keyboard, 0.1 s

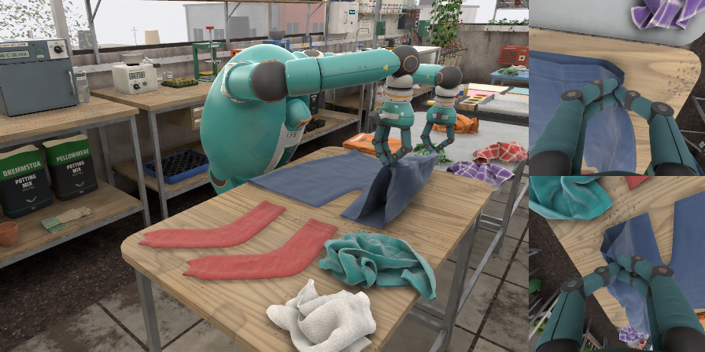R 311 336 881, 0 100 0, -54 0 84, 0, tips 0 -5 142, 12 8 145, -12 6 144. L 567 420 1198, -1 100 1, 79 2 -61, 0, tips 0 6 142, 12 -7 145, -12 -7 145. Base. Camera 1317, 0 39 92, 100 1 0

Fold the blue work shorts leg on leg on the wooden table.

R> a4 r2 w4 q1 L> a1 r2 w2
